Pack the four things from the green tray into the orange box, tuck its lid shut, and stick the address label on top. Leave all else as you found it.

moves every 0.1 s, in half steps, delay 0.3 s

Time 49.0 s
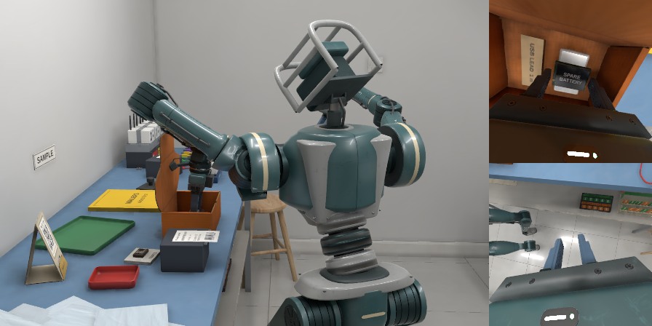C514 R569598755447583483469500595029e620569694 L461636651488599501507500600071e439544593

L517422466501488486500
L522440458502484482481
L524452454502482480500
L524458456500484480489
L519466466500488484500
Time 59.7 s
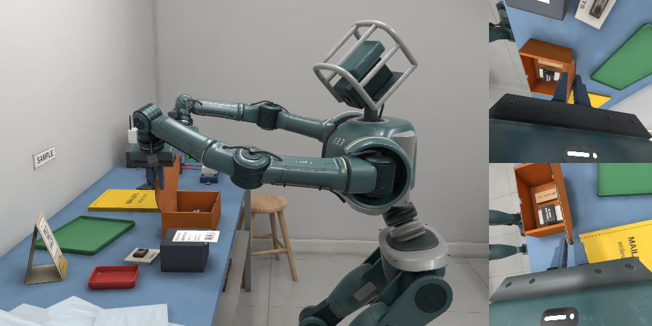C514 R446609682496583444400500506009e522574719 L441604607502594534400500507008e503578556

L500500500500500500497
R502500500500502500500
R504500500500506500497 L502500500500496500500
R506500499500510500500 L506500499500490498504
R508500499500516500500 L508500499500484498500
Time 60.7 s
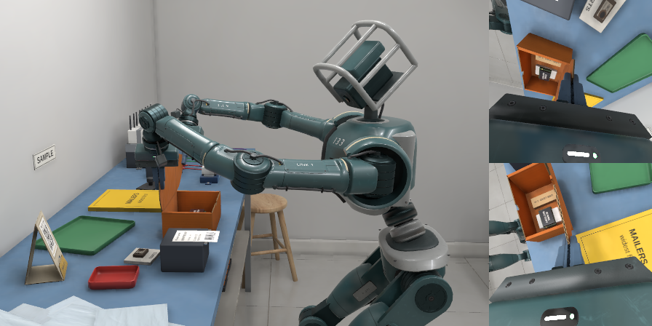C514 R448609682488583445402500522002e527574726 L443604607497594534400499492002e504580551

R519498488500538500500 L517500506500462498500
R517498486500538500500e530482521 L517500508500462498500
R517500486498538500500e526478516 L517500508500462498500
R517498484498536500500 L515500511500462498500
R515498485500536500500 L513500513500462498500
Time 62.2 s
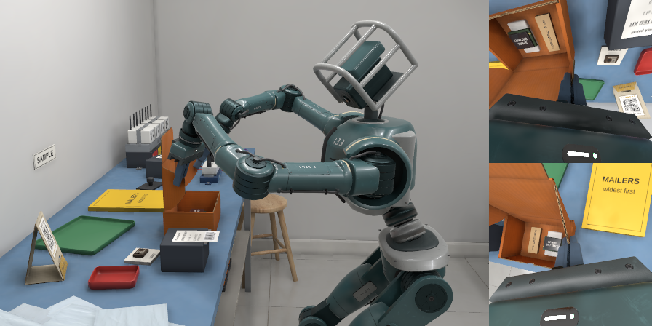C514 R461609671446583485474500596003e541560736 L454604614469594514460500409002e505581545

R500500482498530500500 L504502518500468500500
R500500484498526500500 L503502514500472502500
R505506489499516508500 L509506509501482508500
R512512495502506518500 L516512504502492518500
R516518498502502526500 L522518502503498528500
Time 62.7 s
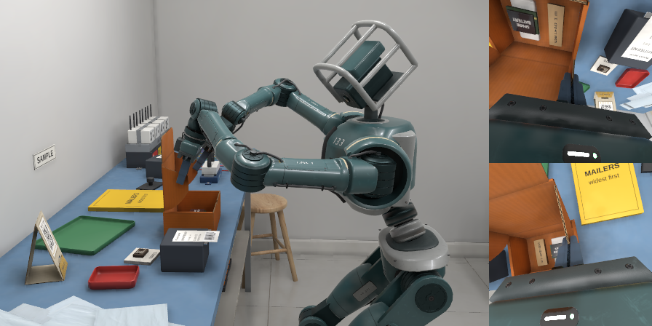C514 R461609665443582504506500600003e535554726 L455604619466594503492500400002e504579552

R518522498503500530500 L524522500503500532500
R518524498503500534500 L524526500503502534500
R518526498503500534500e490518501 L524528500501502534500
R514528499503500534500e486520499 L520528498501500532500
R512526499503500530500 L518528498503500528500
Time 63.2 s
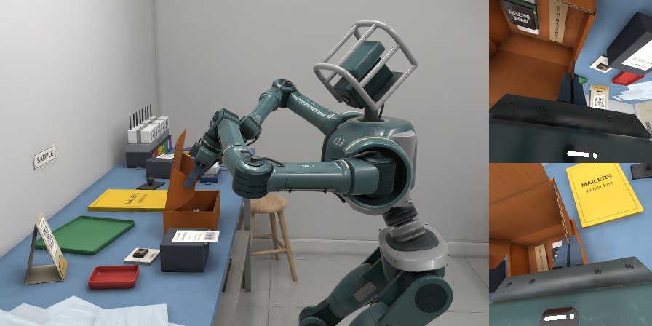C514 R465613664426567508512501599003e534554726 L460607619444583502498501400002e504582547

R508522497502500524500 L514524499502500522500
R506516497502500520500e487514495 L510520499502500516500e503508494
R504512498503500514500e487514495 L506516499501502510500
R502508498503500506500 L504512500500502504500
R500504500502500502500 L502508502500500500500
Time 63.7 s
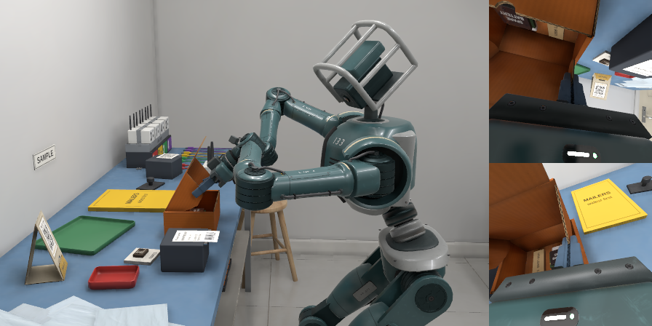C514 R469619664410542509512504599003e530562726 L464613619422563503498503400002e506587542

hold
hold
L502506500500502498511
hold
hold
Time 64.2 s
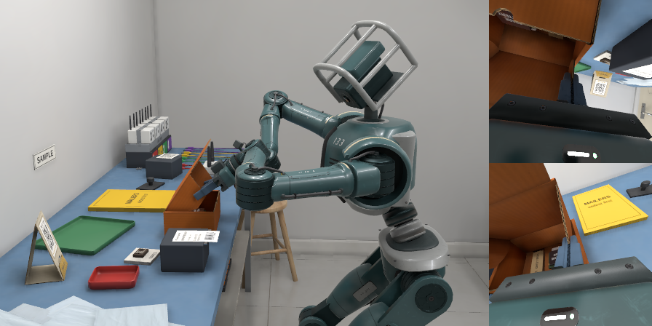C514 R469621664408537509511503599003e528564724 L465614619419558504498503400002e506588541

hold
hold
L508492501500498500500
L520484502
L537472505498498498500
L547462506496500498508e495458515
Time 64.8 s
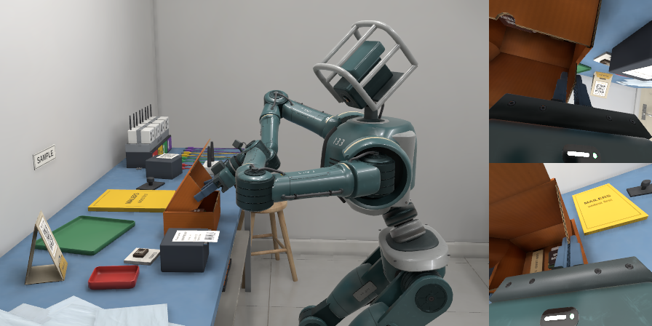C514 R469621664408538509511503599003e529564725 L465615619419559504497503400013e506588541

L536460499492508497500e504442496
L519466486485518493510e510460479
L506470481481526490500e515474466
R498500498500500500500 L502470480479528490507
R500502500 L500470478479528492500
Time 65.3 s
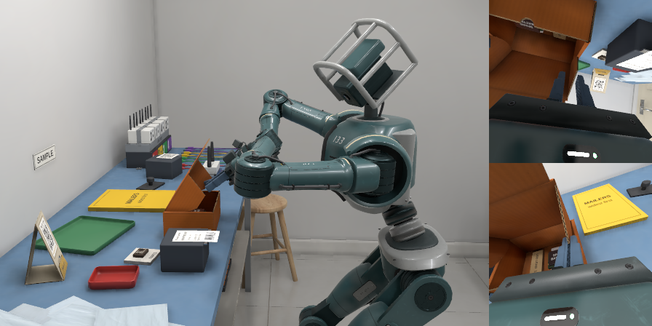C514 R469621664408538509511503599003e528564724 L474607619420560503495499400021e506580543

L500470478479528490508
L500470478479530490500
L500470480479530492507
L500470480479528492500
L498468480477528490505
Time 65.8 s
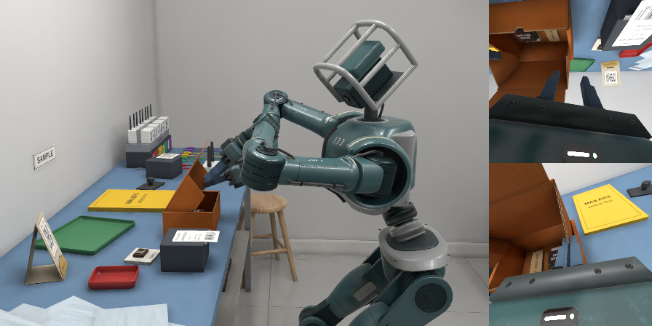C514 R469621664408537509511503599003e528564725 L475599614428568510469481407044e510573533

L493470485477530490500
L487470489479530490500
L478470498479528492500
L471470507477528492500
L463470514477530490500
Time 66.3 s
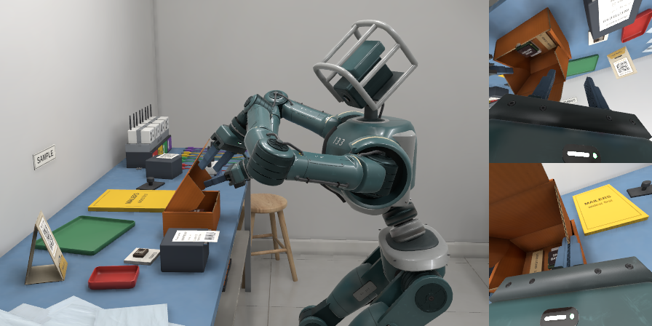C514 R469621664408537509511503599003e528564725 L475591608438577513443467425056e514568528

L457470516479530490500
L456472518479530492500
L456472518477530492500
L460474526477528492500
L465480535479528492500
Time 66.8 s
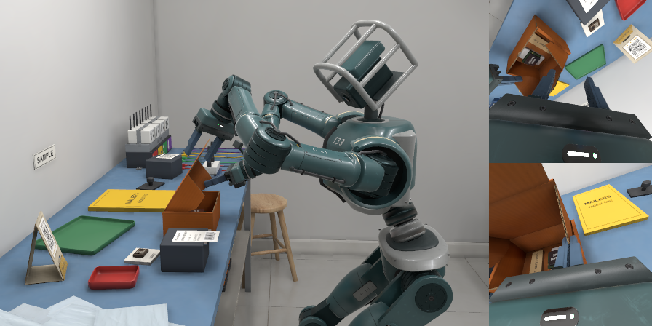C514 R469621664408537509511503599003e528564725 L467582610449585512422460451056e512563535

L481494558479528494500
L500510582479528494500
L513518589481524494500
L516520579485520495500
L521522552492514497500
